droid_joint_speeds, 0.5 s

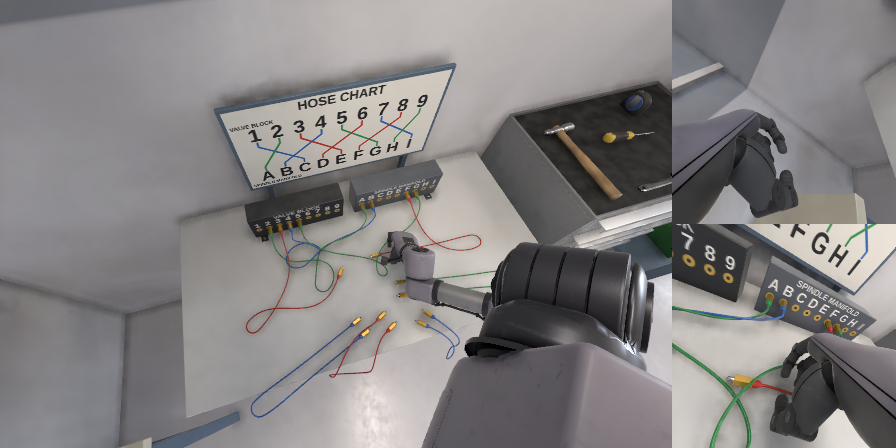R joints -38 21 98 -26 -47 96, 226 -458 16, 11 6 -99, 46 -89 0, 12, tips 15 27 108, 23 65 109, 5 43 74, -11 40 66, -27 38 59. L joints -25 15 140 0 -50 0, 406 311 296, 48 16 -86, -87 21 -45, 12, tips 16 -28 108, 23 -66 109, 5 -43 74, -11 -40 66, -27 -38 59. Torso joints 601. Base. Head -58 62. Camera 194 -55 896, 25 -40 -88, -85 -52 0

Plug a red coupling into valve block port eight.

[0.09, -0.08, -0.13, -0.06, 0.05, 0.01, 0.87, 0.000, 0.000, 0.000, 0.000, 0.000, 0.000, 0.000, 0.000, 0.000, 0.000, 0.000, 0.000, 0.000, 0.000, 0.000, 0.00, 0.01, 0.00, 0.00, 0.00, 0.01, 0.88, 0.000, 0.000, 0.000, 0.000, 0.000, 0.000, 0.000, 0.000, 0.000, 0.000, 0.000, 0.000, 0.000, 0.000, 0.000, 0.000, 0.000, 0.000, 0.000, 0.00, 0.00]
